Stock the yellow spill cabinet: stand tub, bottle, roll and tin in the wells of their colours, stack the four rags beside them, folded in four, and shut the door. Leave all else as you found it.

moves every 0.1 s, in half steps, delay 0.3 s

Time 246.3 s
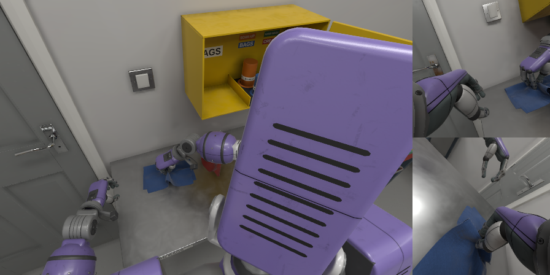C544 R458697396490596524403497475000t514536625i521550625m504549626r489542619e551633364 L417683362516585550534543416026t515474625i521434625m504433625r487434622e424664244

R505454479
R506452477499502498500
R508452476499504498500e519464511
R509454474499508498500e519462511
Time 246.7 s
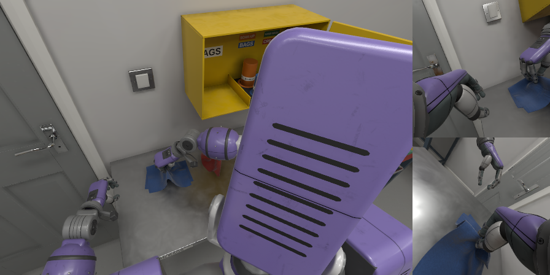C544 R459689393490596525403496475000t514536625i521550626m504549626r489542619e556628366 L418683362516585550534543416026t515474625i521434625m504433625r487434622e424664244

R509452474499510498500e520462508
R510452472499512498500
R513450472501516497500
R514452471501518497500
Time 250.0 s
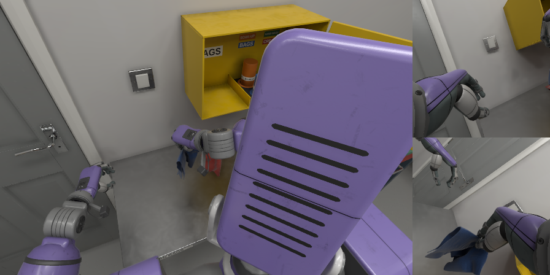C544 R484637380490587548418466545000t514536625i521550626m504549626r489542619e581608368 L424651359517578560524555420026t515474625i521434625m504433625r487434622e416656242

R551446519510528515500e522482493 L542404515512510504500
R551444521509528513500 L540404516513510505500
R552442520507528514500 L540404516513508505500
R552444520507528514500 L543408517512508504500
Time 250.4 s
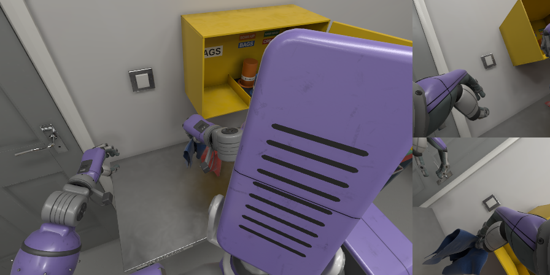C544 R493625384492582556433453558000t514536625i521550626m504549626r489542619e586604367 L432632362519574565518562424026t515474625i521434625m504433625r487434622e413653251

R553444522509528513500 L546412518512508504500
R554442524509528513500 L552418520512508504500
R552442523508526512500 L557428524511506502500
R548446525508522512500e521478488 L561438526509506503500
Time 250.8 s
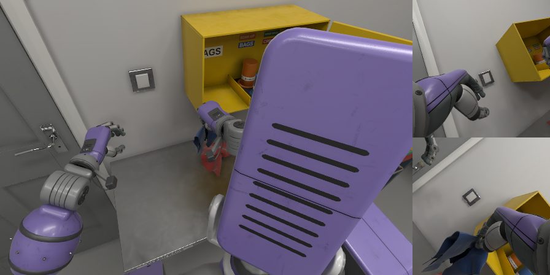C544 R504614388495578562451444567000t514536625i522550626m504549626r489542619e590601365 L440613366520569570511569429026t515474625i521434625m504433625r487434622e411647264

R545450530509518511500e530482487 L568446529508506502500
R543454536511514509500e533488485 L572452531508506502500
R540458541512508507500 L574454532508504502500
R537462545512504507500 L574454532507504503500
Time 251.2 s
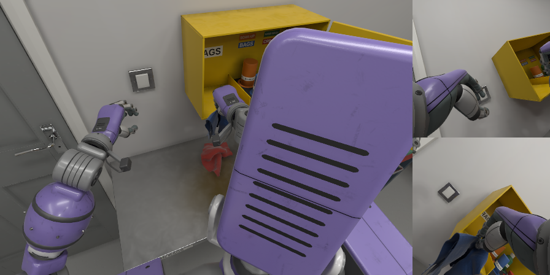C544 R515602394499574567467436570000t514536625i522550626m504549626r489542619e596597363 L453599371522564573507574433026t515474625i521434625m504433625r487434622e413643281

R536462546512502507500 L574452532507504503500
R533466543511500505500 L573454530507504503500
R522476529509500503500 L574454532508506502500
L573454530508506502500
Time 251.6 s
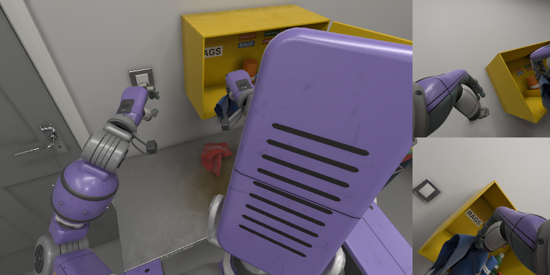C544 R522595401498569572473430566000t513536625i522550626m504549626r489542619e601597360 L467591377523561575504577436026t515474625i521434625m504433625r487434622e418640294

L574454532507504503500
L568456529507504503500
L546472518
L519488507
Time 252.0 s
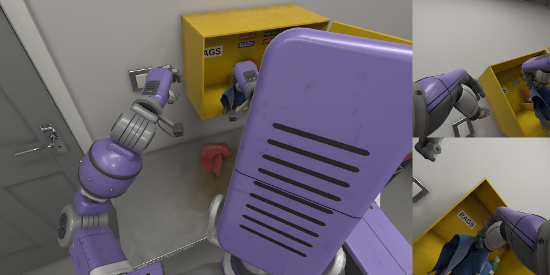C544 R525590406497566575474427563000t513536625i522550626m504549626r489542619e606598358 L484580384525558578500580440026t515474625i521434625m504433625r487434622e430631312

hold
L497500499
hold
hold
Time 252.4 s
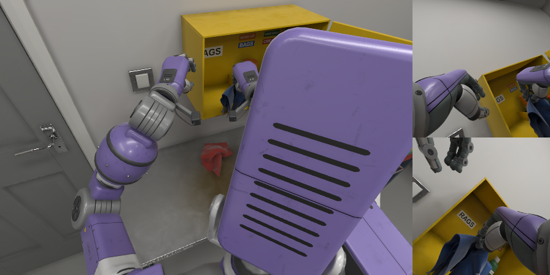C544 R525591406497566575474427563000t513536625i522550626m504549626r489542619e606598358 L490576387525557579499581442026t515474625i521434625m504433625r487434622e434628316

hold
hold
hold
hold
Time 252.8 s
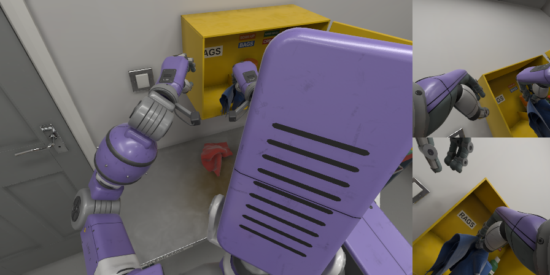C544 R525591406497566575474427563000t513536625i522550626m504549626r489542619e606598358 L490576387525556579499581442026t515474625i521434625m504433625r487434622e434628316

hold
hold
hold
hold
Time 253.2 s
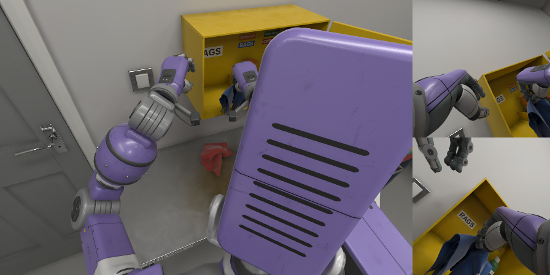C544 R525591406497566575474427563000t513536625i522550626m504549626r489542619e606598358 L490576387525556579499581442026t515474625i521434625m504433625r487434622e434628316

hold
hold
hold
hold
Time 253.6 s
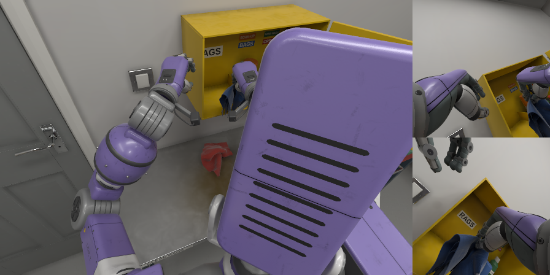C544 R525591406497566575474427563000t513536625i522550626m504549626r489542619e606598358 L490576387525556579499581442026t515474625i521434625m504433625r487434622e434628316

hold
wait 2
R492492524509500503500
R485486549519500507500
R479488562521500510500
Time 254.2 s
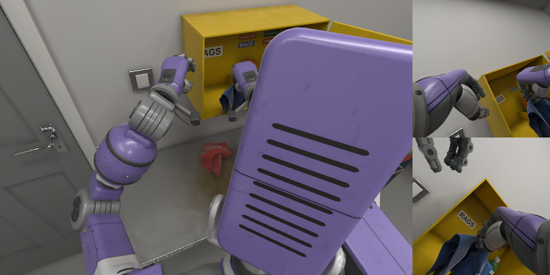C544 R525591406497566575474427563000t513536625i522550626m504549626r489542619e606598358 L490576387525556579499581442026t515474625i521434625m504433625r487434622e434628316

R478490563521500510500e485512510
R476494562517500508500
R475496560513500505500
R474500561511500505500
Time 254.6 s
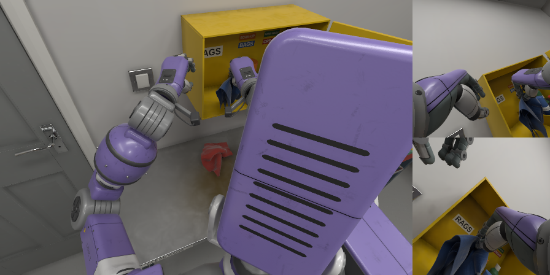C544 R522588416494557582478419554000t513536625i522550626m504549627r489542619e603601360 L490576387525556579499581442026t515474625i521434625m504433625r487434622e434628316

R474504561511498505500
R476504557509498503500e472506512
R478504553507500503500
R479502551507500503500
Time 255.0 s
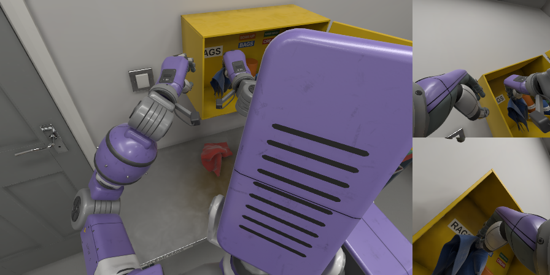C544 R518587427493550587481414548000t513536625i522550626m504549627r489542619e599602362 L490576387525556579499581442026t515474625i521434625m504433625r487434622e434628316

R481508547
R485508542504500502500
R485510534504500502500
R490514524
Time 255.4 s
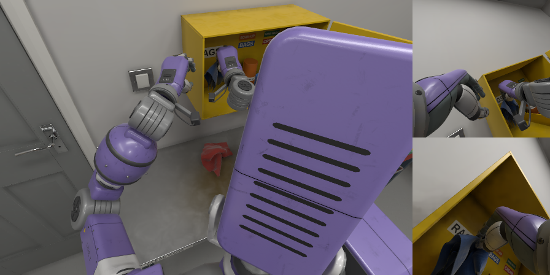C544 R512588440491545589482411543000t513536625i522550626m504549627r489542619e592605365 L490576387525556579499581442026t515474625i521434625m504433625r487434622e434628316

R493520514
R499524503
R504524492e511506498
R508526483
